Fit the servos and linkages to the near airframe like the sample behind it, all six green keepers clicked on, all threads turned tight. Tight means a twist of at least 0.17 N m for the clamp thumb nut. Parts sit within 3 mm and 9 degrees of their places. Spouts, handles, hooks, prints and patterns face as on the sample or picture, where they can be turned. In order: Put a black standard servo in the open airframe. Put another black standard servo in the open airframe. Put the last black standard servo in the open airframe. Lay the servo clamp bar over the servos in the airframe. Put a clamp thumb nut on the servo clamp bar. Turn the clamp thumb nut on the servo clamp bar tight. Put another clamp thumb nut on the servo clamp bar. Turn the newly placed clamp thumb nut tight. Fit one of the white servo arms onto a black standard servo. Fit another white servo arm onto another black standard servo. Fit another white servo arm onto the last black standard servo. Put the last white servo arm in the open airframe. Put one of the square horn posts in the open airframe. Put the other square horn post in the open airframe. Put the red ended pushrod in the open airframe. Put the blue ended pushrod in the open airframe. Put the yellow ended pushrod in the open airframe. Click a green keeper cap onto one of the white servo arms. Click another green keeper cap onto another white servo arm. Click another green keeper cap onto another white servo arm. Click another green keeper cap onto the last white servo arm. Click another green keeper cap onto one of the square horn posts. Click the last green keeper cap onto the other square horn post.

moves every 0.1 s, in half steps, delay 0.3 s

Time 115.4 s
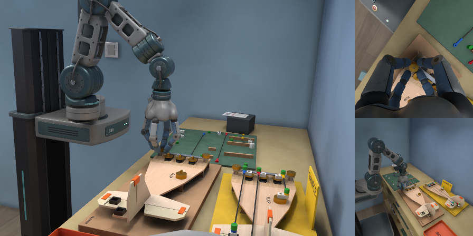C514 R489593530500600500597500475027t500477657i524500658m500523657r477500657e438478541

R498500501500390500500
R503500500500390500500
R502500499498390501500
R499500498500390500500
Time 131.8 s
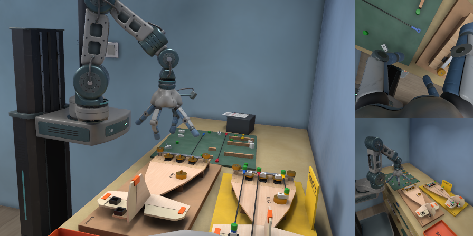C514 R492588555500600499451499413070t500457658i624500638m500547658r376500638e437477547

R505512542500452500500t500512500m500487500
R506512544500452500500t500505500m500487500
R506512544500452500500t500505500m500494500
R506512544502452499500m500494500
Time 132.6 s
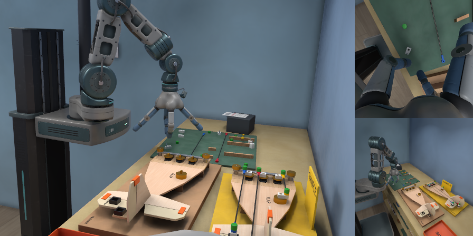C514 R495594574500600500522500402024t500479658i624500638m500523658r376500638e447478553

R501532517500476500500r501500501
R500526507500488500500i499500501
Ri500500501r500500501
R500502500
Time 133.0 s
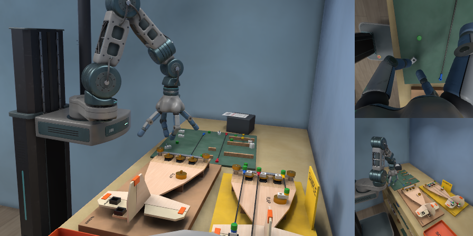C514 R496599582500600500552500414022t500479658i624500637m500521657r376500638e453479559

Rr499500499
hold
R499506498
R498520497500502500500
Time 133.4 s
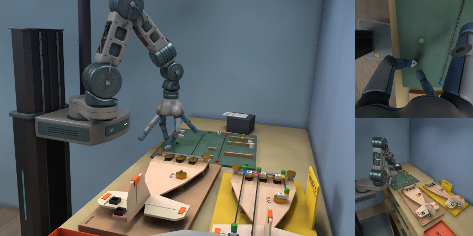C514 R496601582500600500554500416022t500479657i624500638m500521657r376500638e456480561

R499528498
R499530498500502500500
R500522500
hold
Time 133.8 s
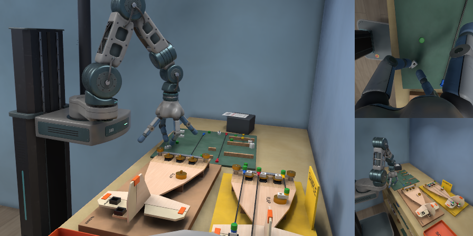C514 R495604582500600500554500416022t500479657i624500638m500521657r376500638e457481561

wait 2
Rt500505500m500495500
hold
Rt500505500m500495500
R500502497t500505500m500495500
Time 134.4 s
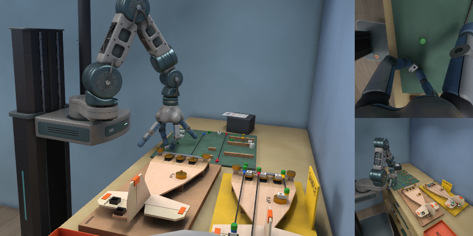C514 R495608582500600500553500415022t500479657i624500638m500521657r376500638e461482563

Rt500505500m500495500
R500502500500502500500t500505500m500494500
Rt500502499i499500501m500497498r501500501
Ri498500502r502500502
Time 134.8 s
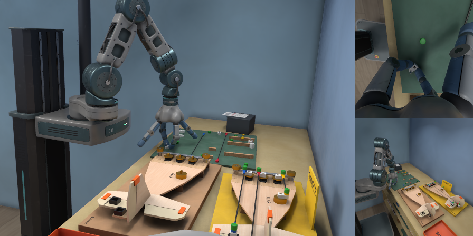C514 R495608582500600500553500415012t500484658i624500638m500516658r376500638e461482563

Rr503500502
Rt500501499i498500502r502500502
Rr502500502
Rr503500503
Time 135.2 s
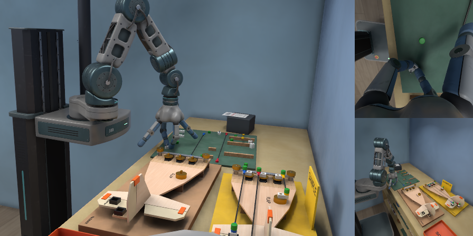C514 R496608582500600500552500415010t500486658i623500639m500515658r376500639e461482563

hold
R499490498i499500501r501500500
R499466496
R500448480500508500500
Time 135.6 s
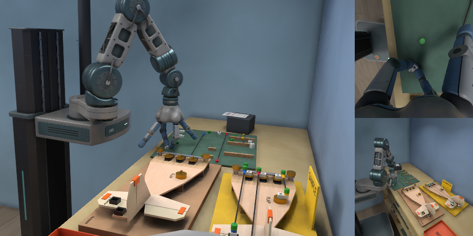C514 R496608582500600500552500415010t500486657i622500640m500515658r380500642e461482563

R501446456500522500500
R502452430500532500500
R503460415500538500500
R502468408500538500500
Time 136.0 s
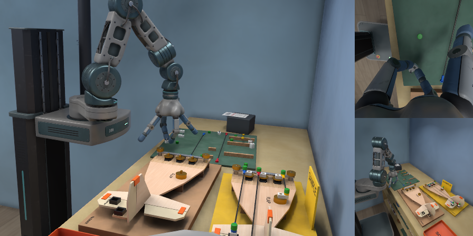C514 R495600579500600500549500413010t500486658i621500641m500515658r380500642e455480559

R502474405500538500500
R501476403498538501500
R501476403498538501500
R502476405500538500500
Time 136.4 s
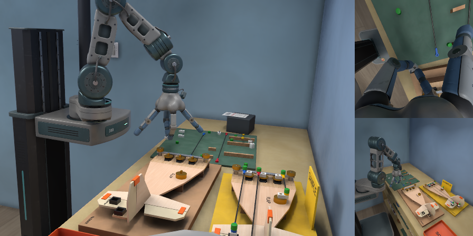C514 R496592560501600500523500403010t500486658i621500641m500515658r380500642e444478550

R502476405500538500500e484504472
R501482406498538501500
R501492413498534501500
R504510436499526498500
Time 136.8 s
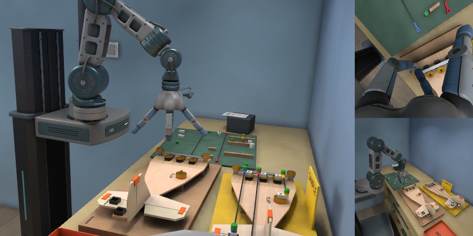C514 R496586539500600501494501400010t500486658i621500641m500515658r380500642e439477545

R502528466499514498500
R499530488
R500516500
hold
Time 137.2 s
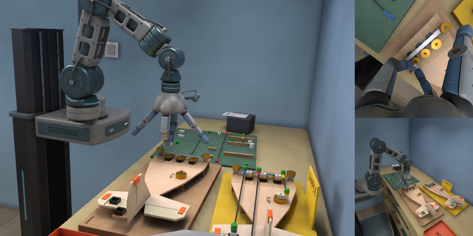C514 R496586523500600500472501404010t500486658i621500641m500515658r380500642e439479540

hold
R500500500
R500504500
R500508500
